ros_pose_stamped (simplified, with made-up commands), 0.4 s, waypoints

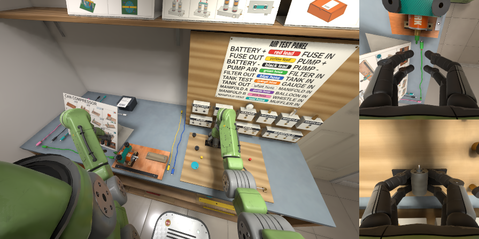R 588 -113 38, 0 0 -100, -1 100 0, 30, tips 19 -22 147, 18 24 146, -18 23 147, -18 -23 146. L 352 498 147, 8 9 -99, -100 -4 -8, 22, tips 19 19 147, 18 -19 147, -18 -19 147, -18 19 146. Base. Camera 111 19 747, 65 15 -74, 23 -97 0
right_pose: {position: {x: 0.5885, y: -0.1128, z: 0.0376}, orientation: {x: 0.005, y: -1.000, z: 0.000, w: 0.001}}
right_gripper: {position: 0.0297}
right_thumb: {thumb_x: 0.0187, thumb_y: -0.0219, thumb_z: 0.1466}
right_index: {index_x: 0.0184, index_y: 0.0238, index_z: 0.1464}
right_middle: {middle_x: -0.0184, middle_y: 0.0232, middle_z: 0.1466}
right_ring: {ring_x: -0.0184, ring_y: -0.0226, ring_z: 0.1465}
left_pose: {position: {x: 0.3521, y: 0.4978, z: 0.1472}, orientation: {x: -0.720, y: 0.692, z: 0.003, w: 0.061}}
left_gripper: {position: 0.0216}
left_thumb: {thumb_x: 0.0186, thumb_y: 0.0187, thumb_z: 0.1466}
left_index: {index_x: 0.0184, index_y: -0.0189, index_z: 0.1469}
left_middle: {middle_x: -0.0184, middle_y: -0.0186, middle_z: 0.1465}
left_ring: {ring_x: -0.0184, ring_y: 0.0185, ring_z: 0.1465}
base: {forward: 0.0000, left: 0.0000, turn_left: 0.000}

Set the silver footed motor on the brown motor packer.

right_pose: {position: {x: 0.5638, y: -0.0650, z: 0.0865}, orientation: {x: 0.005, y: -1.000, z: 0.000, w: -0.001}}
right_gripper: {position: 0.0147}
right_thumb: {thumb_x: 0.0186, thumb_y: -0.0050, thumb_z: 0.1402}
right_index: {index_x: 0.0184, index_y: 0.0006, index_z: 0.1382}
right_middle: {middle_x: -0.0184, middle_y: -0.0017, middle_z: 0.1365}
right_ring: {ring_x: -0.0184, ring_y: 0.0011, ring_z: 0.1372}
left_pose: {position: {x: 0.3517, y: 0.4978, z: 0.1474}, orientation: {x: -0.720, y: 0.692, z: 0.003, w: 0.061}}
left_gripper: {position: 0.0217}
left_thumb: {thumb_x: 0.0186, thumb_y: 0.0185, thumb_z: 0.1466}
left_index: {index_x: 0.0184, index_y: -0.0190, index_z: 0.1469}
left_middle: {middle_x: -0.0184, middle_y: -0.0179, middle_z: 0.1468}
left_ring: {ring_x: -0.0184, ring_y: 0.0188, ring_z: 0.1466}
